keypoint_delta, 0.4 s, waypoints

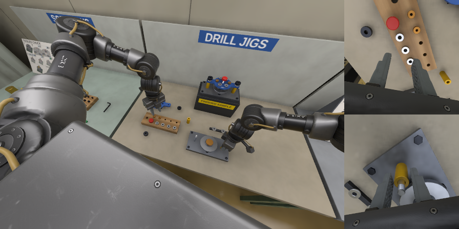R 304 648 243, 0 100 0, -62 0 -78, 30. L -94 540 415, 0 100 0, 80 0 59, 35. Base. Head 27 54. Camera 710, 0 81 59, 100 0 0

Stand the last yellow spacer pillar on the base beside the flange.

R514447489503499499503499499 L564514509503500502496500497 B500500500
